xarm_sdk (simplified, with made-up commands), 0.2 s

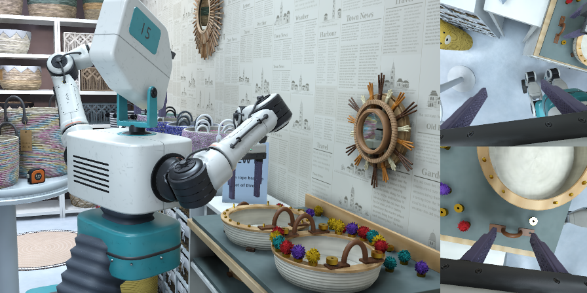R 495 4 898, -1 -1 -100, -94 35 1, 80. L 327 296 1156, 0 0 -100, 0 -100 0, 128. Base. Camera -646 -1027 1274, 70 70 -14, 71 -70 2
right.set_servo_cartesian([495.0, 3.8, 898.1, 179.6, -0.6, -110.7])
right.set_gripper_position(529)
left.set_servo_cartesian([327.0, 296.2, 1155.8, -180.0, 0.0, 0.0])
left.set_gripper_position(850)
base.move(0.0, 0.0, 0.0)

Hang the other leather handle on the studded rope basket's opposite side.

right.set_servo_cartesian([500.6, 11.4, 894.1, 180.0, -0.1, -110.8])
left.set_servo_cartesian([326.8, 295.8, 1156.0, -180.0, 0.0, 0.0])
